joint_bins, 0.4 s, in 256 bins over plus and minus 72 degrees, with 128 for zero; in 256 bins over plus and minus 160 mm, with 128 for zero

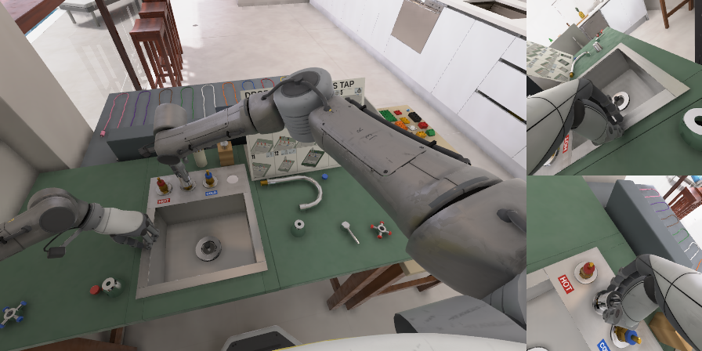R joints 86 11 -96 71 73 -56 61, 662 142 912, -28 -13 -95, 86 40 -31, 31, tips 15 26 134, 26 72 135, 6 74 135, -11 44 66. L joints 27 68 -47 121 90 -54 -47, 465 258 870, 0 -1 -100, 0 100 -1, 6, tips 17 -40 135, 26 -61 135, 7 -63 135, -11 -44 71. Torso joints 801. Base. Head -12 50. Camera 130 -14 1495, 63 -14 -77, -21 -98 0

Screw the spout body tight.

129 121 128 122 128 101 205 39 128 128 128 128 128 128 128 127 128 128 129 125 128 128 128 128 128 128 128 23 128 128 128 128 128 128 128 129 129 128 128 128 128 128 128 128 128 128
